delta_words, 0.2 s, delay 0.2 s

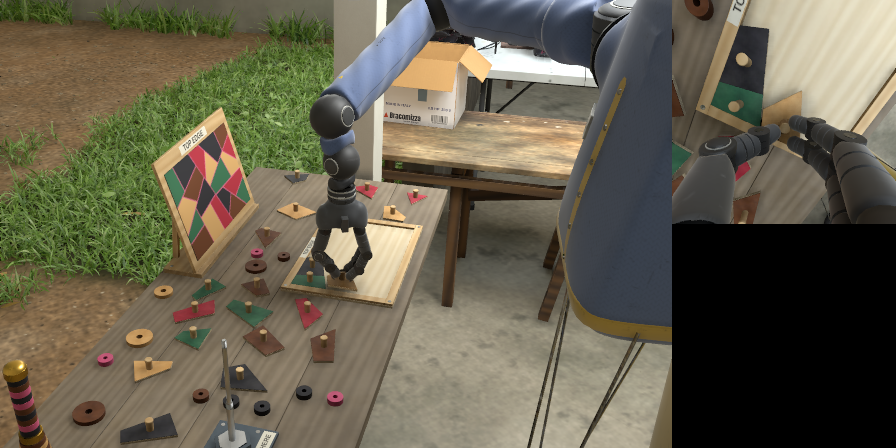R 12 911 1460, 1 100 1, 99 -1 14, 9, tips 0 -16 176, 15 15 178, -15 15 177. Base. Camera 966, 0 48 88, 100 0 0

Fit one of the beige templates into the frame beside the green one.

R left 2 down 11 away 1 close 1t500501500i500499499m500500500 B500500500
